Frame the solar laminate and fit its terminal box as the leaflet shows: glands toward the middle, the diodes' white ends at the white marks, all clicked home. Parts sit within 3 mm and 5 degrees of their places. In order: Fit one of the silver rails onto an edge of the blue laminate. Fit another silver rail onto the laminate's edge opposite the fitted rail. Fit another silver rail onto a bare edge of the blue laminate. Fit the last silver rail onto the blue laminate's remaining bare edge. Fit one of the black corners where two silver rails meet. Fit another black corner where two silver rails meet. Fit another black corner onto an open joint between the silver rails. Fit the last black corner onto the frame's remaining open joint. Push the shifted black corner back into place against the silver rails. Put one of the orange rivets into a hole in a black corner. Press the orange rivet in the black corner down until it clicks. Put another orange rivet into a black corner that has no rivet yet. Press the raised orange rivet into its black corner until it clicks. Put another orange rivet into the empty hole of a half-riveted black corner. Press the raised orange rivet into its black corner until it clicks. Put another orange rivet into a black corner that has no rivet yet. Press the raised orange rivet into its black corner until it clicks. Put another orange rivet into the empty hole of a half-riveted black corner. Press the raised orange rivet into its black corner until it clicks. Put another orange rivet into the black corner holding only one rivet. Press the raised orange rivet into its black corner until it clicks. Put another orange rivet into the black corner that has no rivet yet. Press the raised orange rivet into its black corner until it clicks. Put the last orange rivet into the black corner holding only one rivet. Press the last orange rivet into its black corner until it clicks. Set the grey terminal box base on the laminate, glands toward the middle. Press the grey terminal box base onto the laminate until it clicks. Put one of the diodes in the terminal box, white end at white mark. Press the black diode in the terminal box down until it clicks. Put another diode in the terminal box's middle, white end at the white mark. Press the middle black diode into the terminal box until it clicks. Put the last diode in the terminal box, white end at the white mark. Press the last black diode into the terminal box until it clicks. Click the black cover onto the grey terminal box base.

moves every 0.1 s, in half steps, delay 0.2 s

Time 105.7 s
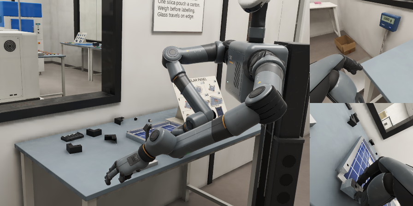C514 R537646620517591537434483573001t517535623i525563626m506544616r486543557e523543643 L478638521483582554587487547096t517513622i529396624m506393625r487460567e582555475

R507502485500514502500e508562539
R503502494502516504500e519598568
R500502504502512504500e519574552
Rt507530486
hold
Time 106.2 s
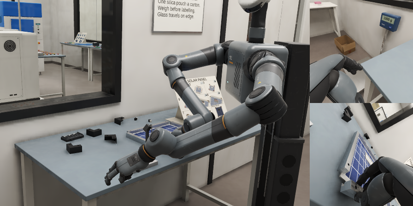C514 R537646617520591536445480581002t516535623i525562626m506544616r486543557e525556650 L478638521483582554587487547096t517513622i529396624m506393625r487460567e582555475

hold
hold
hold
hold
hold
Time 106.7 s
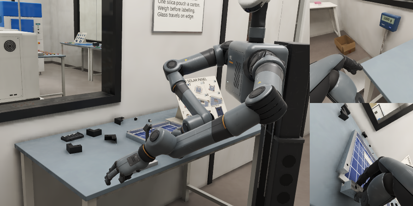C514 R537646617520591536447479582002t516535623i525562626m506544616r486543557e526559652 L478638521483582555587487547096t517513622i529396624m506393625r487460567e582555475

hold
hold
hold
hold
hold
